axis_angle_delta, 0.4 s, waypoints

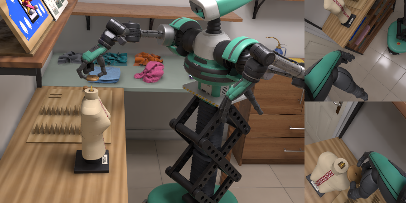R 641 -21 362, 0 0 -100, 99 -11 0, 29, tips 15 17 107, 16 77 108, 6 45 63, -10 43 55, -22 42 51. L 339 494 362, -23 27 -93, -60 72 36, 96, tips 15 12 123, 21 -106 124, 4 -106 125, -13 -107 122, -28 -104 102. Base. Camera 1272 1248 910, -54 -73 -41, -82 57 6

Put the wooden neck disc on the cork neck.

right position: 2.3 4.1 0.3; rotation: 0.01 -0.10 1.00 6.3; gripper: 1.3; thumb: 0.1 0.9 -0.3; index: 0.1 -0.9 -0.3; middle: 0.0 0.0 0.0; ring: 0.0 0.0 0.0; little: 0.0 0.0 0.0
left position: -0.1 0.0 0.0
base: 0.0 0.0 0.0
